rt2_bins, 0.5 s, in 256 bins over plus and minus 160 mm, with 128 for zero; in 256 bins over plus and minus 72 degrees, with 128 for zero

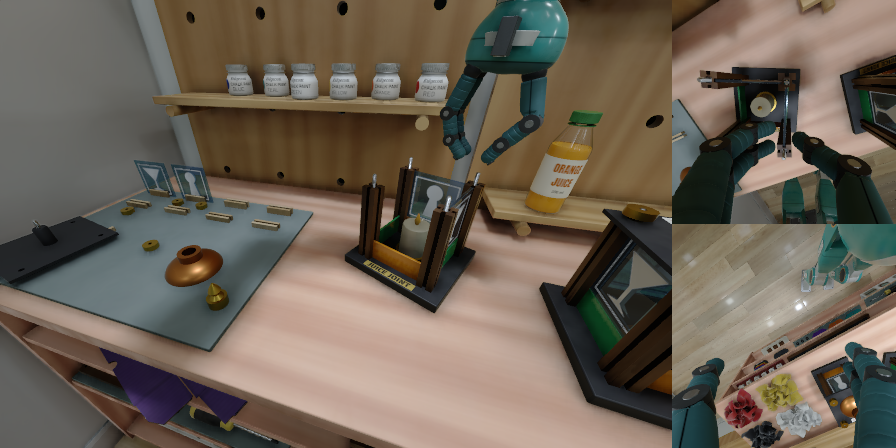R 270 -327 386, 0 0 -100, 0 100 0, 126, tips 0 -75 146, 12 74 147, -12 74 147. L 541 165 227, 0 4 -100, 2 -100 -4, 17, tips 0 17 146, 12 -17 147, -12 -17 147. Base. Head 45 32. Camera 172 63 317, 60 60 -53, 71 -71 0

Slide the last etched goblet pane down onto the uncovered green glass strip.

0 128 128 128 128 128 128 0 128 128 128 128 128 128 128 128 128 128 128 128 128 128 128 220 128 128 128 128 128 128 128 128 128 108 167 128 128 128
